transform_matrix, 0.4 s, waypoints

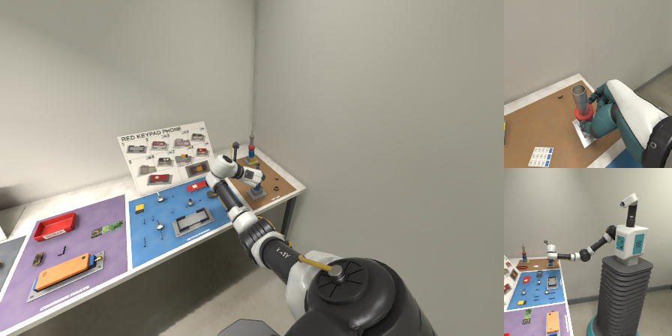R 511 -529 110, 32 -56 -76, -87 -49 0, 21, tips 11 23 123, 14 72 126, 7 45 63, -10 43 56, -22 41 51. Base. Head -43 35. Camera 75 -65 638, 57 -56 -59, -69 -73 3
matrix: 0.375 -0.870 0.318 0.511 -0.664 -0.492 -0.563 -0.529 0.646 0.000 -0.763 0.110; gripper: 0.021; thumb: 0.011 0.023 0.123; index: 0.014 0.072 0.126; middle: 0.007 0.045 0.063; ring: -0.010 0.043 0.056; little: -0.022 0.041 0.051
base: 0.000 0.000 0.000
head: -0.758 0.605

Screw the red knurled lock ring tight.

matrix: 0.308 -0.915 0.260 0.513 -0.699 -0.403 -0.591 -0.532 0.645 0.000 -0.764 0.109; gripper: 0.005; thumb: 0.019 0.047 0.116; index: 0.019 0.044 0.116; little: -0.021 0.041 0.051
